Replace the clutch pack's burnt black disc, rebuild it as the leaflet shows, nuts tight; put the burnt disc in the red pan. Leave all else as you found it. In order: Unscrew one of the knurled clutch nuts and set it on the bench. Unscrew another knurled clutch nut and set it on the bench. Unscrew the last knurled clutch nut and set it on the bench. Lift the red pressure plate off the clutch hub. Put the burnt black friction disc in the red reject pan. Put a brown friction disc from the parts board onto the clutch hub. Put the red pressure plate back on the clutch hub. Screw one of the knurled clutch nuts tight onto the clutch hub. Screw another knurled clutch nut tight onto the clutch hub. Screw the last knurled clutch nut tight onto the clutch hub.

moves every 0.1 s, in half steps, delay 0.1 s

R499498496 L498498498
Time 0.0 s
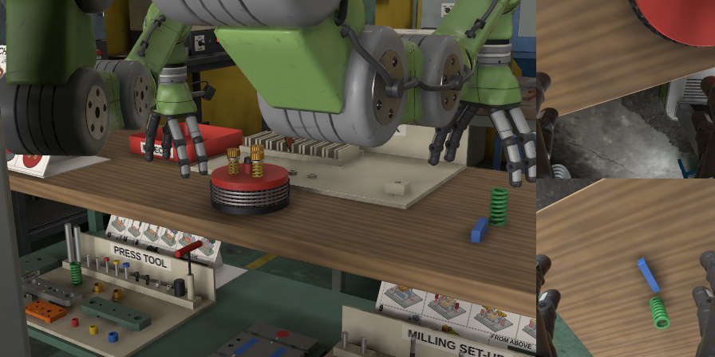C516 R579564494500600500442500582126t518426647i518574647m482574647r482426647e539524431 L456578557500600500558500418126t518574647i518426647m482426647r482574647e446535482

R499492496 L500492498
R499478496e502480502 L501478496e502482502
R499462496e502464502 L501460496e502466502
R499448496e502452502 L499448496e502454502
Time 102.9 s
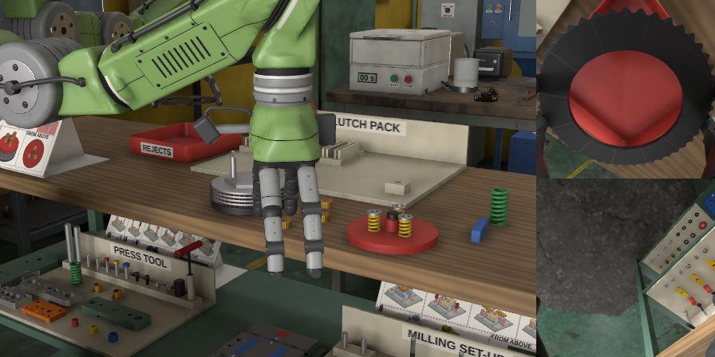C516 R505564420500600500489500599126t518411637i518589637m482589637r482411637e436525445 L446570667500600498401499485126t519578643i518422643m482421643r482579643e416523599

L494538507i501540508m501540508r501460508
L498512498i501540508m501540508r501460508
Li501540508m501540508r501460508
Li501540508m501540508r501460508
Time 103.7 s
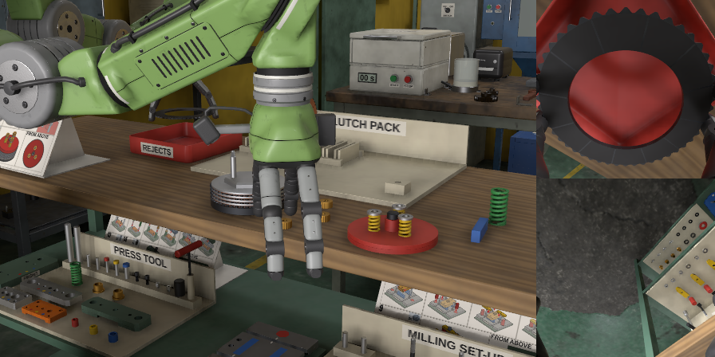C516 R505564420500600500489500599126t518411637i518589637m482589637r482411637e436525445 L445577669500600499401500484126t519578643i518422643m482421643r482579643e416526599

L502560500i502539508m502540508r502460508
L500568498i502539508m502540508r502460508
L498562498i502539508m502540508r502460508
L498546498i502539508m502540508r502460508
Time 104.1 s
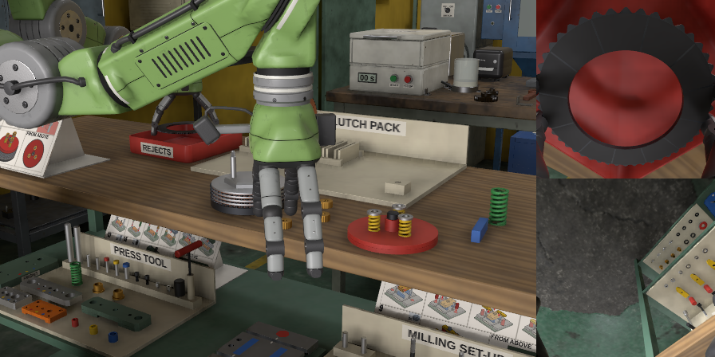C516 R505564420500600500489500599126t518411637i518589637m482589637r482411637e436525445 L446588670500600499401499484126t519578643i518422643m482421643r482579643e416530599

L498522498t498473507i502539508m502540508r502460508
L498506498i502539508m502540508r502460508
Li502539508m502540508r502460508
Li502539508m502540508r502460508
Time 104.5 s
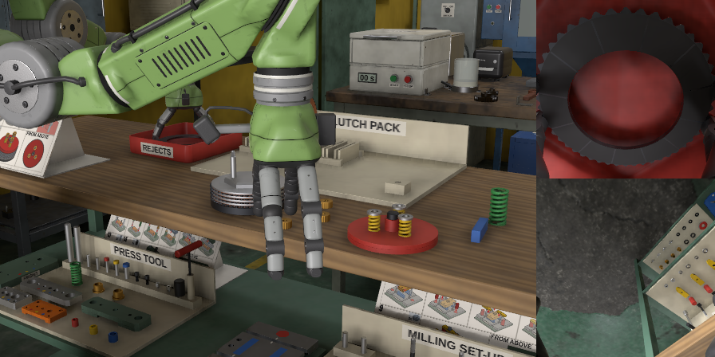C516 R505564420500600500489500599126t518411637i518589637m482589637r482411637e436525445 L446595670500600499401500484126t519578643i518422643m482421643r482579643e416532599

Li502539508m502540508r502460508
Li502539508m502540508r502460508
Li502539508m502540508r502460508
Li502539508m502540508r502460508
L499494496i502539508m502540508r502460508
Li502539508m502540508r502460508
L498496498i502539508m502540508r502460508
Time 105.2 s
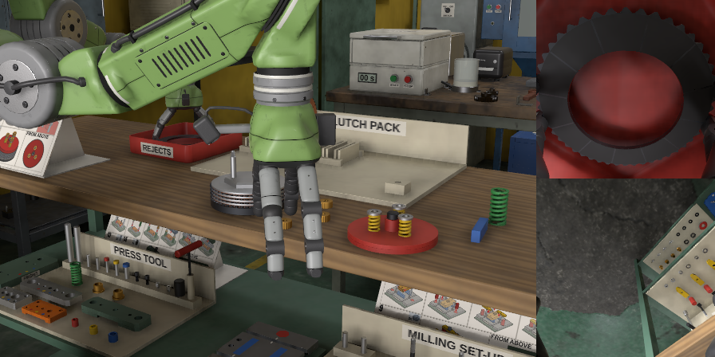C516 R505564420500600500489500599126t518411637i518589637m482589637r482411637e436525445 L446595670500600499401500485126t519578643i518422643m482421643r482579643e416532599

Li502539508m502540508r502460508
Lt499480506i501529508m501530508r501470508
Lt499493503i500510504m500510504r500490504
Lt500501500i500499500m500499500r500501500
Lt500501499i500499499m500499499r500501499
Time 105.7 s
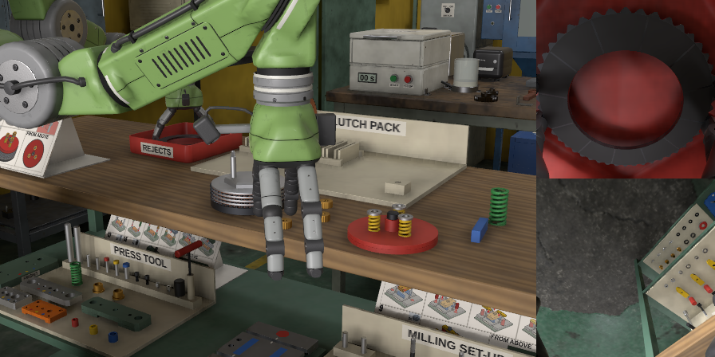C516 R505564420500600500489500599126t518411637i518589637m482589637r482411637e436525445 L446595670500600499401500484126t519580643i518420643m482419642r482580643e416532599

Lt500501499i500499499m500499499r500501499
Lt500502498i500498498m500499498r500502498
Lt500508495i500492495m500493495r500508495
L498500498i500493496m500494496r500507496
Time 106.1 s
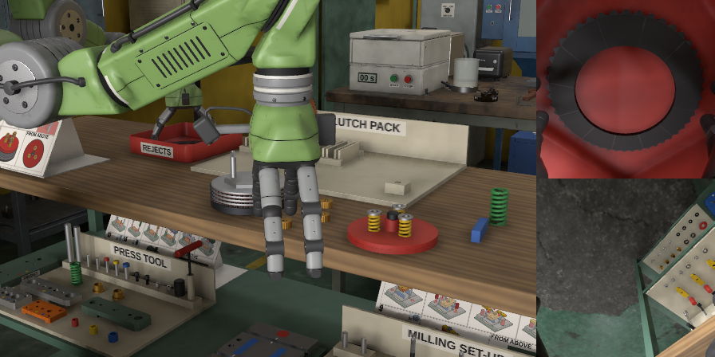C516 R505564419500600500489500599126t518411637i518589637m482589637r482411637e436525445 L446594670500600499401500485126t519583641i518417641m482417640r482583641e416532599

hold
hold
Lm500499500
Lm500499500
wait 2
L498494498
L498472498
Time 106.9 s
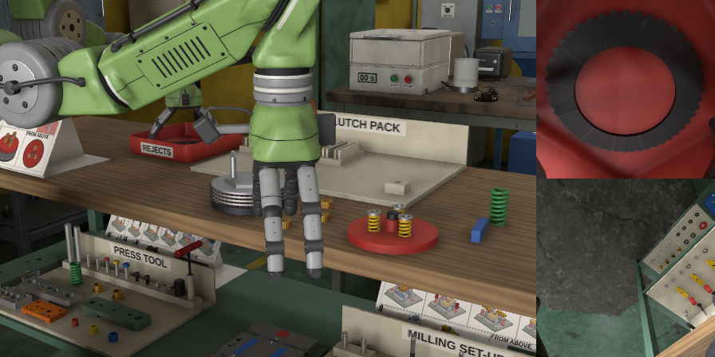C516 R505564419500600500489500599126t518411637i518589637m482589637r482411637e436525445 L446595670500600499401500485126t519588637i518413638m482412638r482588638e416532599

L498444498e502490502
L500414498498500498500
L507400495495496493500
L526408493486486481500
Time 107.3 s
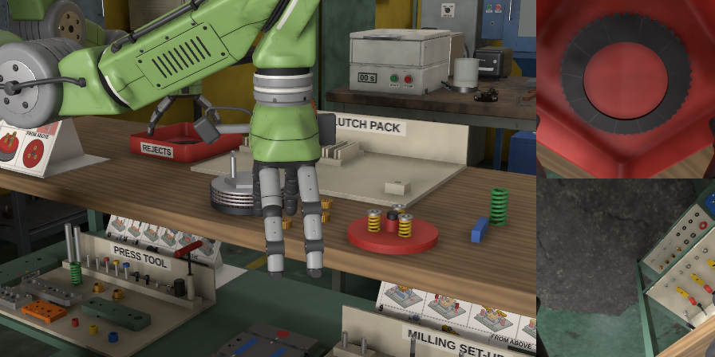C516 R505564420500600500489500599126t518411637i518589637m482589637r482411637e436525445 L447582670501600499401501484126t519588637i518413638m482412638r482588638e416528600

L543428489474476468500
L554444487467472462500
L556452487465470462500
L556454485461472461500
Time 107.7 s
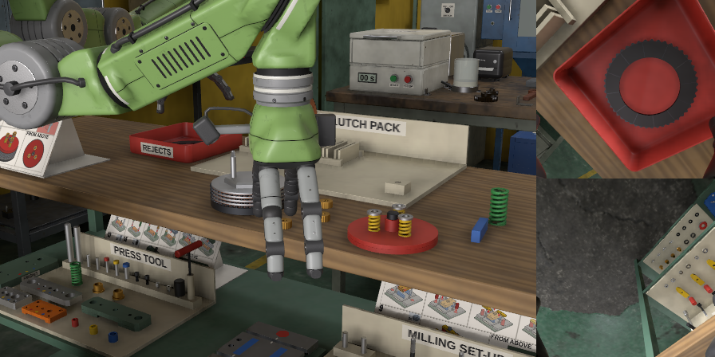C516 R505564419500600500489500599126t518411637i518589637m482589637r482411637e436525445 L455569667520597487406515470126t519588637i518413638m482412638r482588638e416519604

L556454485459472461500
L556454485459474463500
L557456483456474466500e498480528
Re502500500 L559456484454476466500e500494529
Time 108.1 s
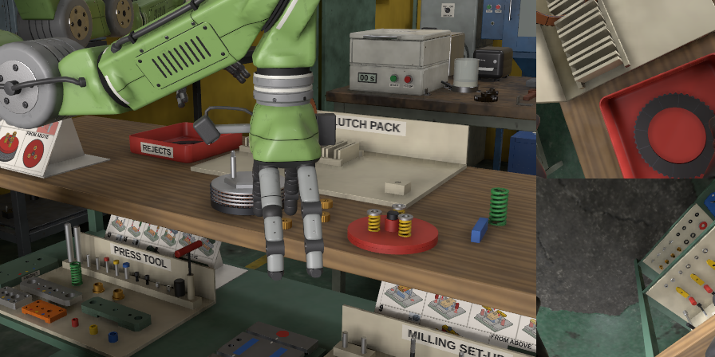C516 R505564420500600500489500599126t518411637i518589637m482589637r482411637e436525445 L467560664547582468419526447126t519588637i518413638m482412638r482588638e415511610

L559458484454478468500
L558456486451480469500
L559456484451484469500
L559458482449486469500
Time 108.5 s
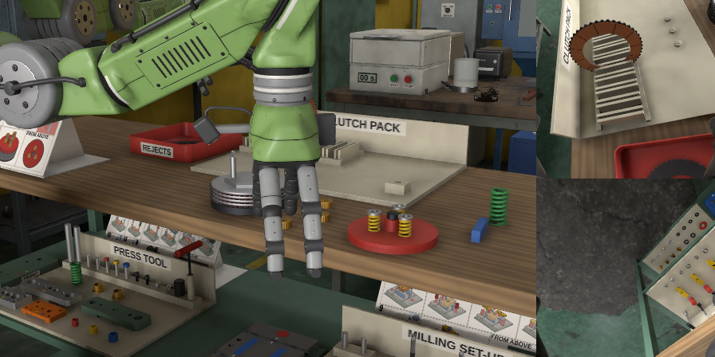C516 R505564420500600500489500599126t518411637i518589637m482589637r482411637e436525445 L482550660570553453436518425126t519588637i518413638m482412638r482588638e416507617

L557460483451488471500
L548466486456490476500
L537472489467494481500
L518484492482496490500
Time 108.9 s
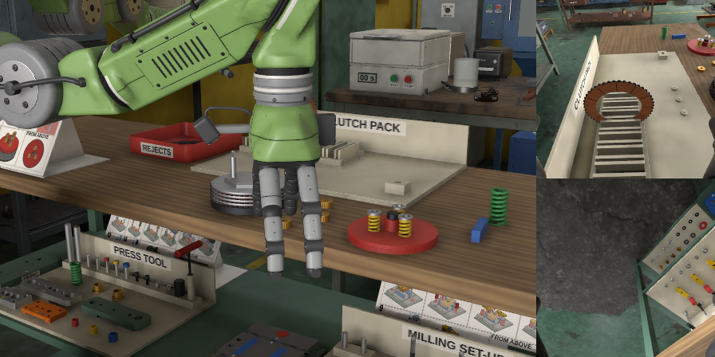C516 R505564420500600500489500599126t518411637i518589637m482589637r482411637e436525445 L494541657581523446444502417126t519588637i518413638m482412638r482588638e419506621

L505490495493498494500
hold
hold
hold
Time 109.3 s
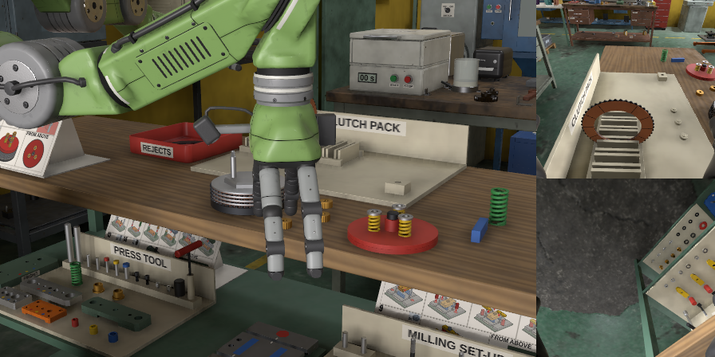C516 R505564419500600500489500599126t518411637i518589637m482589637r482411637e436525445 L495540657582517446445500417126t519588637i518413638m482412638r482588638e420506621

hold
L499500496
hold
hold
hold
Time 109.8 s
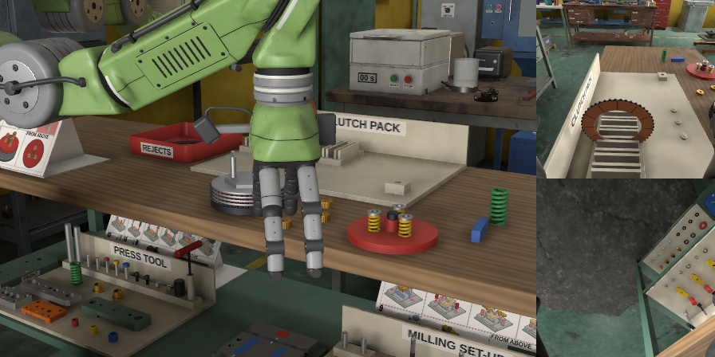C516 R505564420500600500489500599126t518411637i518589637m482589637r482411637e436525445 L495540657582517446445500417126t519588637i518413638m482412638r482588638e420506621

R498502498 L496502497
R498512498e502514500 L496512497e500518498
R498528498e502530500 L498526498e500534498
R496544497e500544500 L499540496e502546498
R498552498e500550500 L500548498e502548502
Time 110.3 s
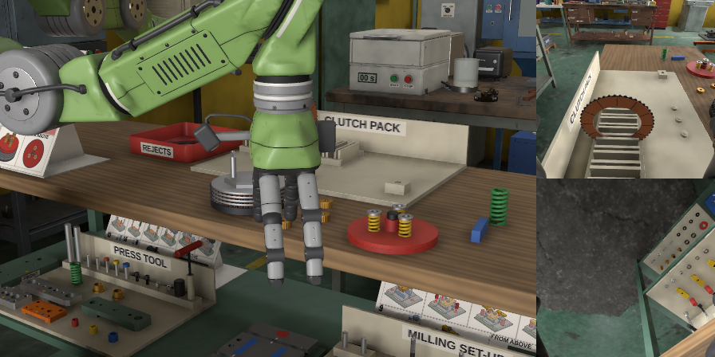C516 R505568419500600500489500599126t518411637i518589637m482589637r482411637e436530445 L495545657582517446445500416126t519588637i518413638m482412638r482588638e420512621

R498558498e500554500 L498556498e502550502
R498554498e500552500 L498552498e502550502
R498548498e500550500 L496548497e500550500
R498546498e502548500 L496544497e500548500
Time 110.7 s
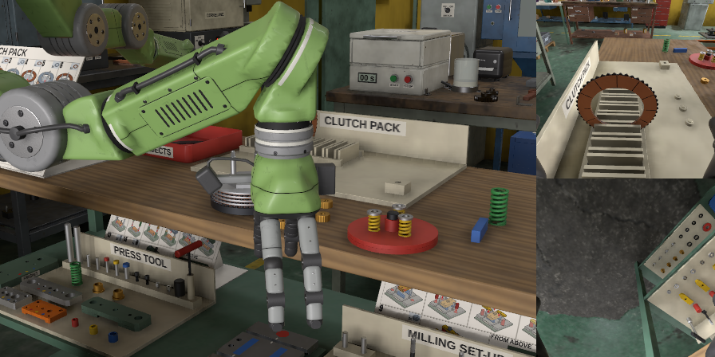C516 R505580419500600500489500599126t518411637i518589637m482589637r482411637e436541445 L496556657582517446445500417126t519588637i518413638m482412638r482588638e420523621

R498546498e502546500 L496542497e500546500
R498542500e500542500 L498538498e502544500
R498540500e500542500 L498540498e502542500
R498538498e502542500 L499538496e502542500
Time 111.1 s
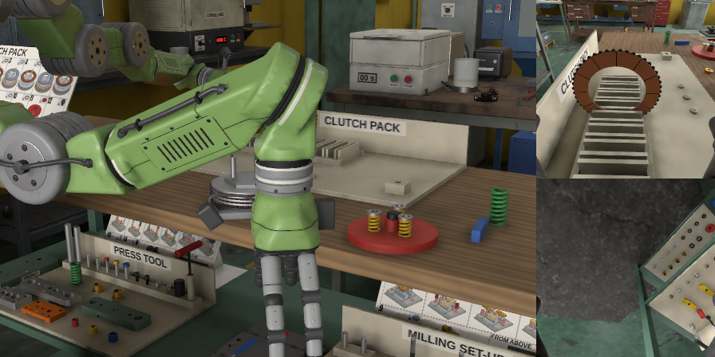C516 R505589420500600500489500599126t518411637i518589637m482589637r482411637e436550445 L495565657582517446445500417126t519588637i518413638m482412638r482588638e420532621

R498530498e502536498 L498528498e500538498
R498516498e502522498 L498514498e500526498
Re504508501
hold
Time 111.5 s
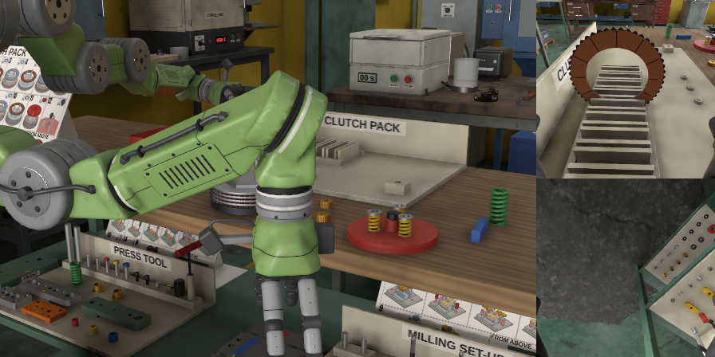C516 R505594420500600500489500599126t518411637i518589637m482589637r482411637e436555445 L496570657582517446445500416126t519588637i518413638m482412638r482588638e420537621

hold
hold
L515508489t500501499i500498499m500498499r500502499e508516493
L531516480e515530485
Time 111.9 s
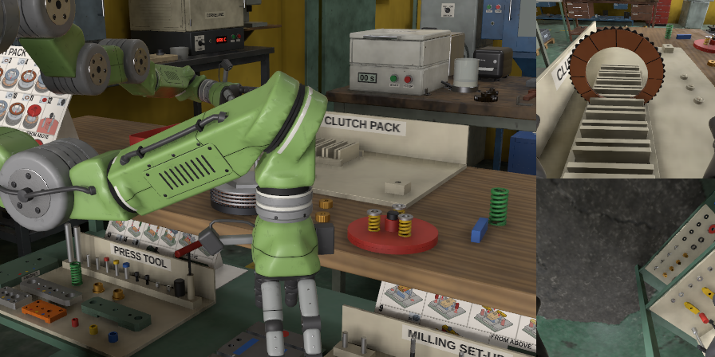C516 R505594420500600500489500599126t518411637i518589637m482589637r482411637e436555445 L496571656582517446445500417126t519588637i518412638m482412638r482588638e420538620

L538522473502502502500
L536520475t500501500
L522512484
hold
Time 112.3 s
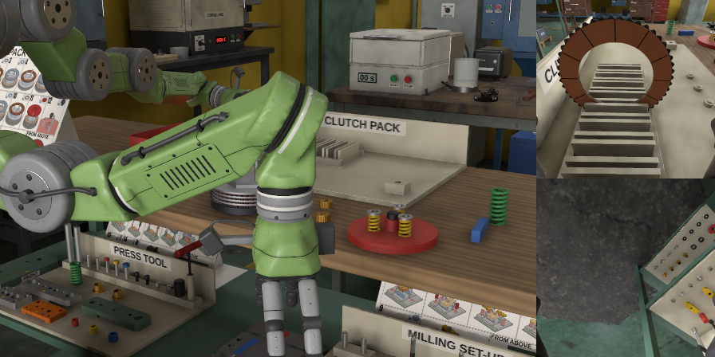C516 R505594419500600500489500599126t518411637i518589637m482589637r482411637e436555444 L504575652581518445444500417126t519590637i518411637m482410637r482589637e424542618

hold
hold
hold
hold
L525502489
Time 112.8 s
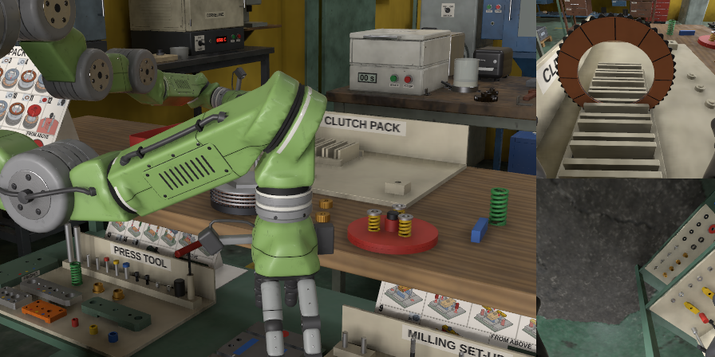C516 R505594420500600500489500599126t518411637i518589637m482589637r482411637e436555444 L503575652582518445444500417126t519590637i518411637m482410637r482589637e423542618

L549506482
L559508473
L555508471
L547508469
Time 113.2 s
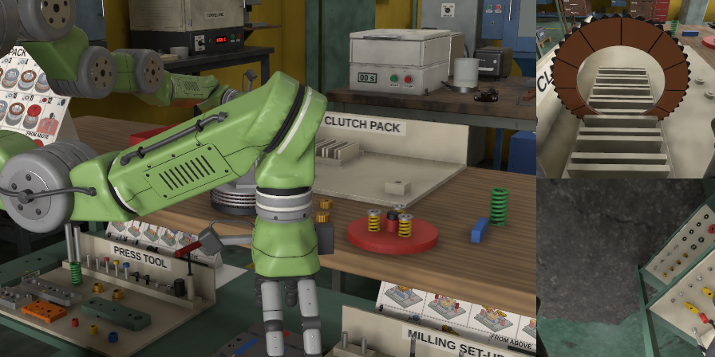C516 R505594420500600500489500599126t518411637i518589637m482589637r482411637e436556444 L513577648581518445444500417126t519590637i518411637m482410637r482589637e429543616

R496500497 L538506473
L520502482
L506500491
hold
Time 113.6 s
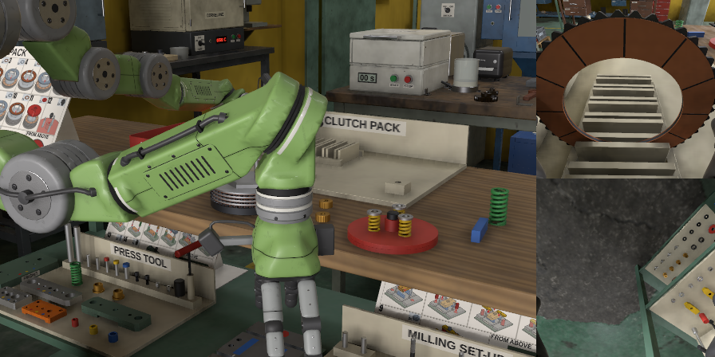C516 R505594419500600500489500599126t518411637i518589637m482589637r482411637e436556445 L520578644582518445444500417126t519590637i518411637m482410637r482589637e432545614

hold
L498498500t500493505i500507505m500507505r500493505
L500498502t500488508i500512508m500513508r500488508e503502505
Lt500487508i500513508m500514508r500487508e503502505
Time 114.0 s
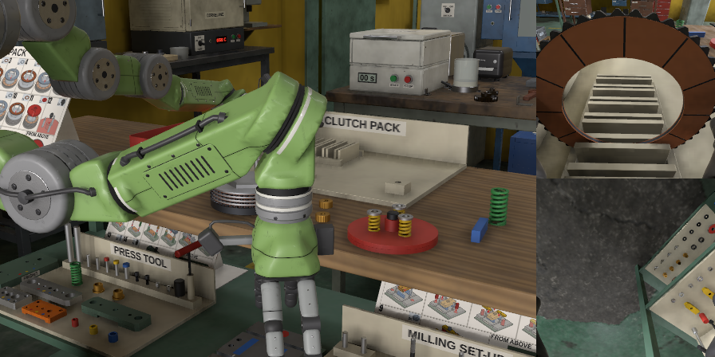C516 R505594419500600500489500599126t518411637i518589637m482589637r482411637e436556444 L520578644582518445444500417126t519584641i518415641m482415640r482585641e432545614

Lt500489506i500508504m500513506r500486506
Lt500499500i500507503m500504502r500494503
Lt500493502i500517506m500514505r500485505
Lt500487504i500527509m500525508r500476508
Lt500484505i500528508m500527508r500472508
Li500527508
